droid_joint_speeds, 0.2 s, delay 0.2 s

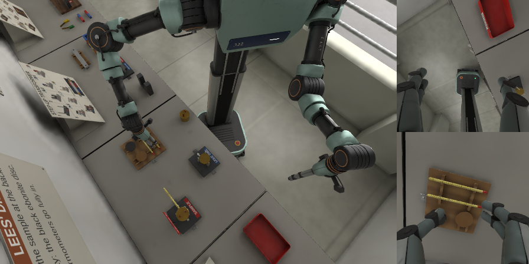R joints -43 74 98 67 -50 -36, 267 -531 99, 0 0 -100, 69 72 0, 68, tips 0 -43 145, 12 42 146, -12 42 146. L joints 45 -15 69 -12 -115 96, 610 115 308, 0 0 -100, 0 -100 0, 126, tips 0 75 145, 12 -74 147, -12 -74 147. Torso joints 931. Base. Camera 684 -333 1084, -39 7 -92, 19 98 0

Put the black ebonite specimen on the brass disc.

[0.37, -0.45, -0.49, -0.03, -0.24, -0.23, 0.46, 0.000, 0.000, 0.000, 0.000, 0.000, 0.000, 0.000, 0.000, 0.000, 0.00, 0.00, -0.01, 0.00, 0.01, 0.00, 0.00, 0.000, 0.000, 0.000, 0.000, 0.000, 0.000, 0.000, 0.000, 0.000, 0.001, 0.000, 0.000, 0.00]
